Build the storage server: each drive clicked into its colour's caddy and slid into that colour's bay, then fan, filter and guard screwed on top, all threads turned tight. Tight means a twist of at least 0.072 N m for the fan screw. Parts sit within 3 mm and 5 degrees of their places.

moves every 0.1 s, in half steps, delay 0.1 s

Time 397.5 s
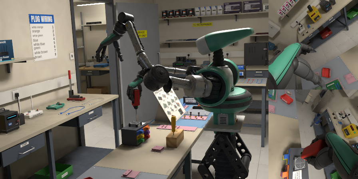C510 R495611791500600500415500448035t516522624i524572625m505573626r488564621l472567609e596577816 L465534670500600500592500461096t515512623i521394624m504394625r487393622l472396602e519553622

R502506499t507554469r500496499
R506516499502500500500
R506518499i496465485r501497499
R502514499r501499500
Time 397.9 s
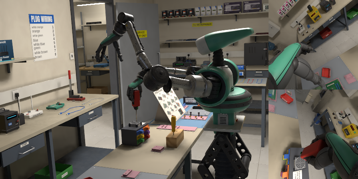C510 R495613791500600501415501448035t516522624i524572625m505572626r487563621l472567609e597578816 L465534669500600500592500461096t515512623i521394624m504394625r487393622l472396602e519553622

R500510500
R500512500
R500512500500500498500
hold
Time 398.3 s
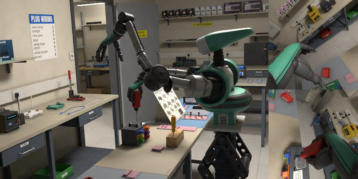C510 R495614791499600501415500448035t516522624i523572625m505573626r488563621l472567609e597578816 L466534669500600500592500461096t515512623i521394624m504394625r487393622l472396602e519553622

hold
R501514502
hold
R503512503
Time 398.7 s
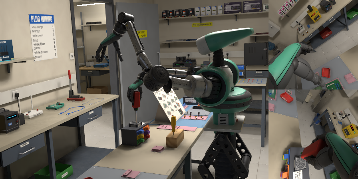C510 R495614791499600501415500448035t516522624i523572625m505572625r488563621l472567609e597578816 L466534669500600500592500461096t515512623i521394624m504394625r487393622l472396602e519553622

hold
hold
hold
hold
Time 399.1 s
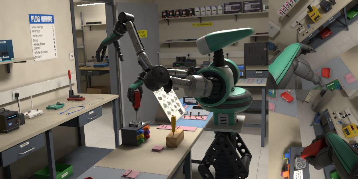C510 R495614791499600501415500448035t516522624i523572625m505572625r488563621l472567609e597578816 L466534669500600500592500461096t515512623i521394624m504394625r487393622l472396602e519553622

R501514502
hold
hold
hold
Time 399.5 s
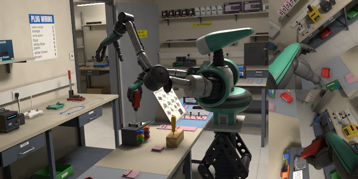C510 R495614791499600501415500448035t516522624i523572625m505572625r488563621l472567609e597578816 L466534669500600500592500461096t515512623i521394624m504394625r487393622l472396602e519553622

hold
hold
hold
hold
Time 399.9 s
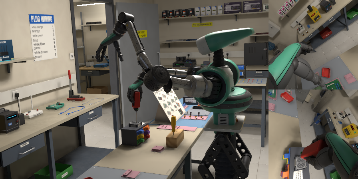C510 R495614791499600501415500448035t516522624i523572625m505572625r488563621l472567609e597578816 L466534669500600500592500461096t515512623i521394624m504394625r487393622l472396602e519553622

hold
hold
R502514500
hold
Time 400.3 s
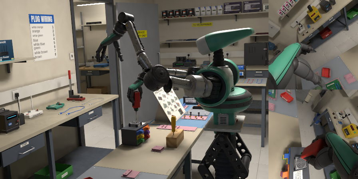C510 R495614791499600501415500448035t516522624i523572625m505572625r488563621l472567609e597578816 L466534669500600500592500461096t515512623i521394624m504394625r487393622l472396602e519553622

hold
R500512502
hold
R503514503
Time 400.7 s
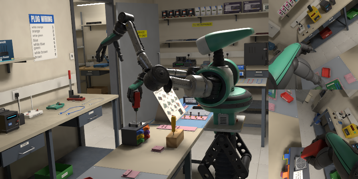C510 R495615791499600501415500448035t516522624i523572625m505572625r488563621l472567609e597578816 L466534669500600500592500461096t515512623i521394624m504394625r487393622l472396602e519553622

hold
hold
hold
hold
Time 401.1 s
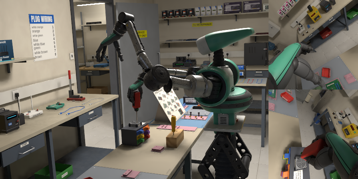C510 R495615791499600501415500448035t516522624i523572625m505572625r488563621l472567609e597578816 L466534669500600500592500461096t515512623i521394624m504394625r487393622l472396602e519553622

hold
hold
hold
hold
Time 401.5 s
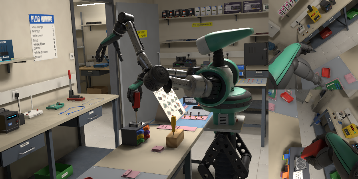C510 R495615791499600501415500448035t516522624i523572625m505572625r488563621l472567609e597579816 L465534669500600500592500461096t515512623i521394624m504394625r487393622l472396602e519553622

R501510502
R500508502500502498500
hold
R500508500500502498500
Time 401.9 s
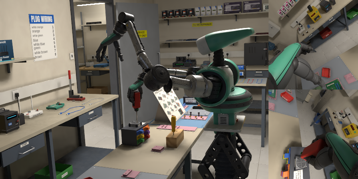C510 R495615791499600502414500449035t516522624i523572625m505572625r488563621l472567609e597578816 L466534669500600500592500461096t515512623i521394624m504394625r487393622l472396602e519553622

R500506500500502498500
R502506500500502500500t507554470i497464485m500478491r501500500
R502506500500504500500
hold
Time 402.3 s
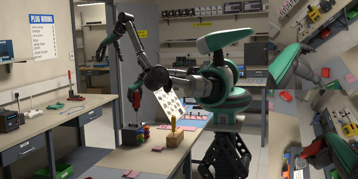C510 R495615791499600502413500450035t516522624i523572625m505572625r488563621l472567609e597578816 L466534669500600500592500461096t515512623i521394624m504394625r487393622l472396602e519553622

hold
R500506500499502498500
hold
R500506500500502500500
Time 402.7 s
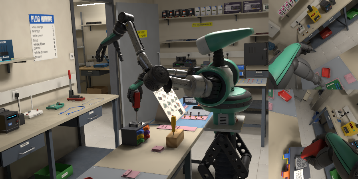C510 R495615791500600501412501452035t516522624i523572625m506572625r488564621l472567609e597578816 L466534669500600500592500461096t515512623i521394624m504394625r487393622l472396602e519553622

R502506500500502500500r501499500
R502506500500504500500
hold
R500506502500502498500
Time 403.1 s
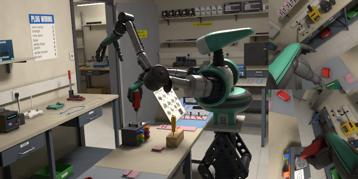C510 R495615791499600501412500453035t516522624i523572625m506572625r488563622l472567609e598578816 L466534669500600500592500461096t515512623i521394624m504394625r487393622l472396602e519553622

R500506502500502498500
hold
R502506500500502500500
R502506500500504500500
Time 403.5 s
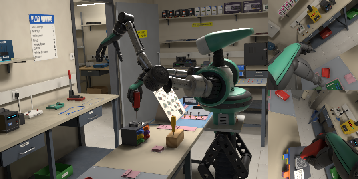C510 R495615791500600502411501454035t516522624i523572625m506572625r488563622l472567609e598578816 L466534669500600500592500461096t515512623i521394624m504394625r487393622l472396602e519553622

hold
hold
R500504500500502498500
R500506500500504498500
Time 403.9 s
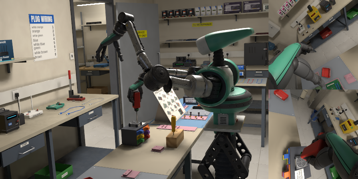C510 R495615791500600502410500456035t516522624i523572625m506572625r488563622l472567609e598578817 L466534669500600500592500461096t515512623i521394624m504394625r487393622l472396602e519553622

hold
R501506502500502500500
R501506502498502500500
R500506500498504500500
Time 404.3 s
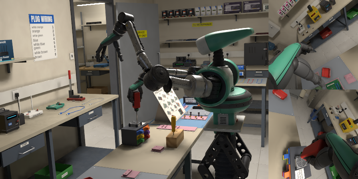C510 R495615791500600502409501458035t516522624i523572625m506572625r488563622l472567609e598578817 L466534669500600500592500461096t515512623i521394624m504394625r487393622l472396602e519553622

R500506500
hold
R500504502500502498500
hold
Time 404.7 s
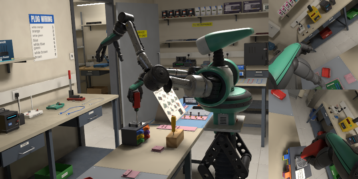C510 R495615791500600501409500459035t516522624i523572625m506572625r488563622l472567609e598578817 L466534669500600500592500461096t515512623i521394624m504394625r487393622l472396602e519553622

R500506500500504500500
R502506500
hold
R502506500500502500500
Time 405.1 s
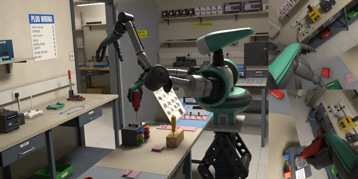C510 R495615791500600501408500461035t516522624i523572625m506572625r488563622l472567609e598578817 L466534669500600500592500461096t515512623i521394624m504394625r487393622l472396602e519553622

hold
R500504500500504498500
hold
R500506500500502500500
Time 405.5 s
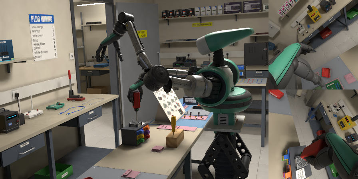C510 R495615791500600502407501463035t516522624i523572625m506572625r488563622l472567609e598578817 L466534669500600500592500461096t515512623i521394624m504394625r487393622l472396602e519553622

R502506500500502500500
hold
R500506502500502498500
R500504502500504500500
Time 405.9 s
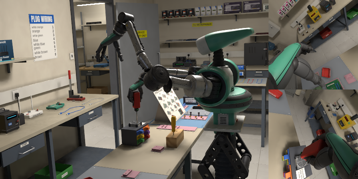C510 R495615791500600502407500464035t516522624i523572625m506572625r488563622l472567609e599578817 L466534669500600500592500461096t515512623i521394624m504394625r487393622l472396602e519553622

hold
R502506500
R500506500500502498500
hold
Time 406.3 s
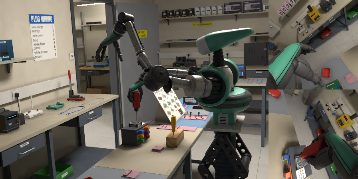C510 R495615791499600502406500465035t516522624i523572625m506572625r488563622l472567609e599578817 L466534669500600500592500461096t515512623i521394624m504394625r487393622l472396602e519553622

R500506500498502500500
hold
hold
R500506500500500498500
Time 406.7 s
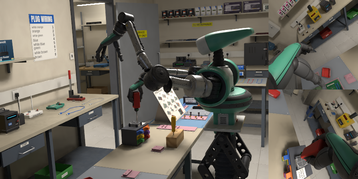C510 R495615791500600501406500467035t516522624i523572625m506572625r488563622l472567609e599578817 L466534669500600500592500461096t515512623i521394624m504394625r487393622l472396602e519553622

R500502500500498498500
R500498500500494500500
R502494500500490500500m499477490r501500500
R502492500500488500500
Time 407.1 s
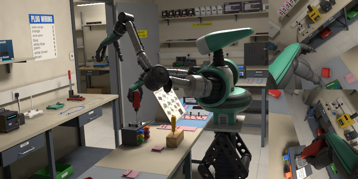C510 R495615791500600501407500464035t517522624i523572625m506572625r488563622l472567609e599578817 L465534669500600500592500461096t515512623i521394624m504394625r487393622l472396602e519553622

R500492500500490500500
hold
hold
hold
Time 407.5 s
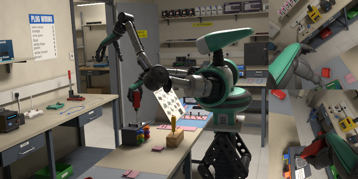C510 R495614791500600501409501459035t517522624i522572625m505572625r488563622l472567609e598578817 L465534669500600500592500461096t515512623i521394624m504394625r487393622l472396602e519553622

R500486500500498500500
R502478500500496500500
R502480499500492500500
R500492498500490500500
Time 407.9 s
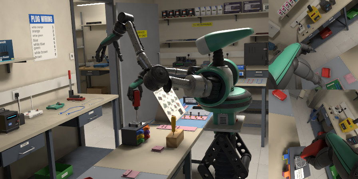C510 R495611792500600501410501456035t517522624i522572625m505572625r488563622l472567609e598577816 L465534670500600500592500461096t515512623i521394624m504394625r487393622l472396602e519553622

R500502500500492500500
R500508500500494498500
hold
hold
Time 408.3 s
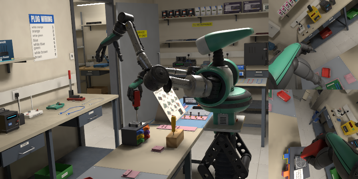C510 R495613791501600501412502452035t517522624i522572625m505572625r488563622l472567609e597578816 L465534670500600500592500461096t515512623i521394624m504394625r487393622l472396602e519553622

hold
R502498500500500502500
R502502500
R502506500500502502500
R502506499
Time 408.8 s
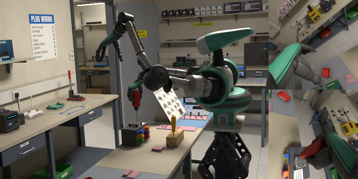C510 R495613792500600501412501452035t517522624i522572625m505572625r488563622l472567609e597578816 L465534669500600500592500461096t515512623i521394624m504394625r487393622l472396602e519553622

R502506499500502502500
R500504500500502502500
R500504500500504500500
R502504500
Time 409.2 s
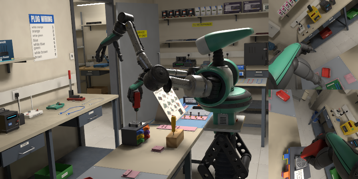C510 R495615792499600501411500454035t517522624i522572625m505572625r488563621l472567609e598579817 L465534669500600500592500461096t515512623i521394624m504394625r487393622l472396602e519553622

R502506499500502500500
R502506500500502500500
hold
R502506500500502498500
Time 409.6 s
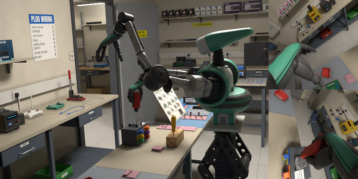C510 R495615791499600501411499455035t517522624i522572625m505572625r488563621l472567609e598579817 L466534669500600500592500461096t515512623i521394624m504394625r487393622l472396602e519553622

R500506500500504498500t506554471r501500500
hold
R501506502500502498500
R501506502500502498500
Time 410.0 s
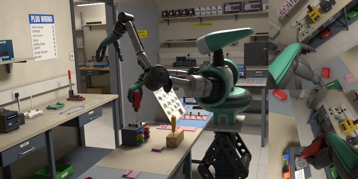C510 R495615791499600501410499457035t517522624i522572625m505572625r488563621l472567609e598579817 L466534669500600500592500461096t515512623i521394624m504394625r487393622l472396602e519553622

hold
R500504500500502500500
R502504500500504500500
hold
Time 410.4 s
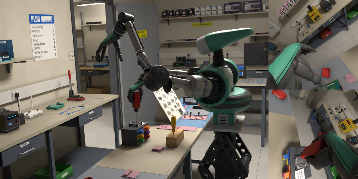C510 R495616791498600501409499458035t517522624i522572625m505572625r488563621l472567609e599579817 L466534669500600500592500461096t515512623i521394624m504394625r487393622l472396602e519553622

R502504500500504498500
hold
R500506500
R500506500500502498500t505554471r501499500
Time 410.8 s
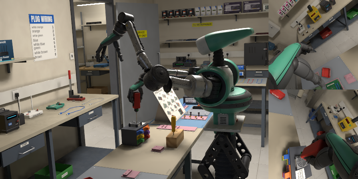C510 R495616791499600501408499460035t517522624i522572625m505572625r488563621l472567609e599579817 L466534669500600500592500461096t515512623i521394624m504394625r487393622l472396602e519553622

R501506502500504498500
hold
R501506502500504500500
Rt509553471r502496499
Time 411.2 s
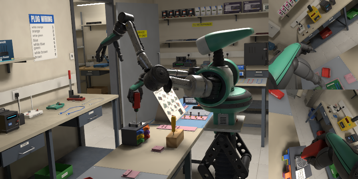C510 R495616791499600501408499461035t514522624i523572625m505573625r488564622l472567609e599579817 L466534669500600500592500461096t515512623i521394624m504394625r487393622l472396602e519553622

R501504502500504498500
hold
R500506502500504498500
hold
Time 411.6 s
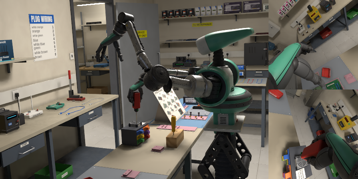C510 R495616791499600501407499463035t514522624i523571625m505573625r488565622l472567609e599579817 L466534669500600500592500461096t515512623i521394624m504394625r487393622l472396602e519553622

hold
hold
hold
hold
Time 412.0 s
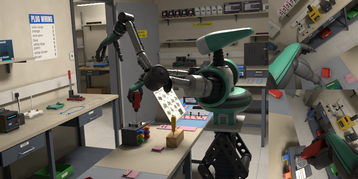C510 R495616791499600501407499463035t514522624i523571625m505573625r488565622l472567609e599579817 L466534669500600500592500461096t515512623i521394624m504394625r487393622l472396602e519553622

R501504502500504498500t511554471
hold
hold
R502506500r501498499
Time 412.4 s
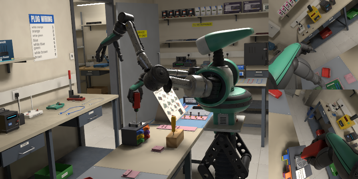C510 R495616792499600501407499464035t515522624i523571625m505573625r489564622l472567609e599579817 L465534669500600500592500461096t515512623i521394624m504394625r487393622l472396602e519553622

hold
hold
R500504500500504500500r501495499
hold
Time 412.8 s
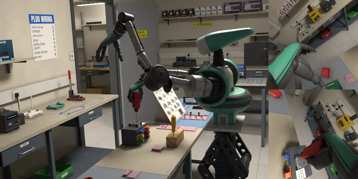C510 R495616791499600501407499464035t514522624i523571625m505573625r488565621l472567609e599579817 L466534669500600500592500461096t515512623i521394624m504394625r487393622l472396602e519553622

R500498502500500500500
Rr501496499
Rt511554471r501498499
Rt510554470r501500500
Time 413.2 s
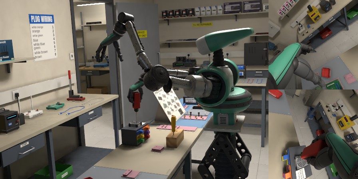C510 R495616791499600501407499463035t516522624i523571625m505572625r488563622l472567609e599579817 L465534669500600500592500461096t515512623i521394624m504394625r487393622l472396602e519553622

hold
Rr501497499
R500498498500498500500
R500496498500494500500
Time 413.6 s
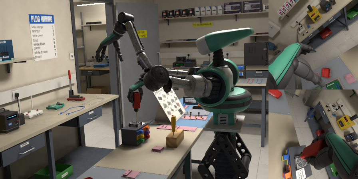C510 R495616791499600501407499463035t516522624i523571625m505572625r488563621l472567609e599579817 L465534669500600500592500461096t515512623i521394624m504394625r487393622l472396602e519553622

R500494500500490500500
R502492500500490500500r501499500
R502492500500492500500
Rr501503501
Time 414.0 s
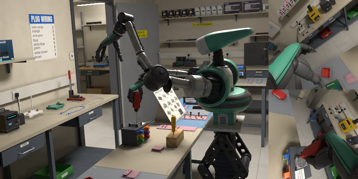C510 R495615792499600501410499456035t519522624i522572625m505571625r489562621l472567609e599579817 L465534670500600500592500461096t515512623i521394624m504394625r487393622l472396602e519553622

Rr501505501
hold
hold
R500484498t505554470r501501500
R500474498
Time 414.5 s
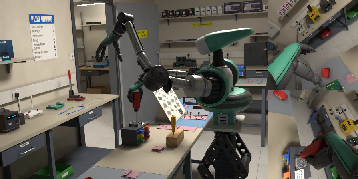C510 R495615792499600501410499456035t519522624i522572626m505571625r489562621l472567609e598579817 L465534670500600500592500461096t515512623i521394624m504394625r487393622l472396602e519553622

R499470512
R495480532500496500500
R489488549500492500500
R485494554500492498500
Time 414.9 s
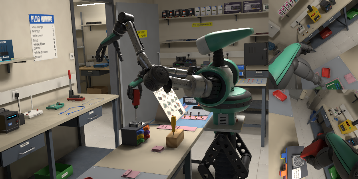C510 R494610797498600501411499454035t519522624i522572625m504571625r489562621l472567609e597578816 L466534669500600500592500461096t515512623i521394624m504394625r487393622l472396602e519553622

R486498552500492498500t504554471i498464484
R488498544500492500500
R492500533
R495504521502498500500
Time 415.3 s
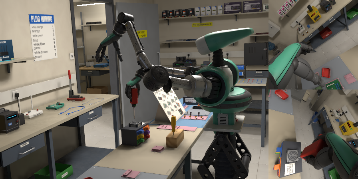C510 R491611807499600500414499449035t519522624i520572625m504571625r488562621l472567609e592578814 L465534670500600500592500461096t515512623i521394624m504394625r487393622l472396602e519553622

R498504510
Rt502554471i500464485r501503501
hold
hold
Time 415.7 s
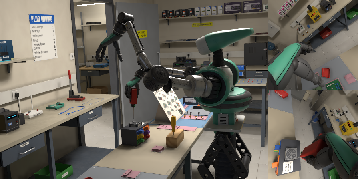C510 R490612808499600501414500449035t517522624i522572625m504572625r488563621l472567609e592578813 L465534670500600500592500461096t515512623i521394624m504394625r487393622l472396602e519553622

R500498500
R500504502499500498500i498464484r502500500
R498510501497500495500
R498512500
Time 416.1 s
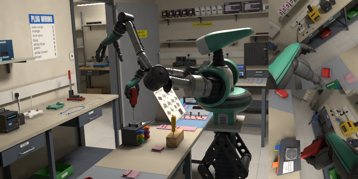C510 R490613809501600500414501449035t516522624i521572625m504572625r488563621l472567609e591578813 L465534669500600500592500461096t515512623i521394624m504394625r487393622l472396602e519553622

R499512498
R502510500
R502514500
hold
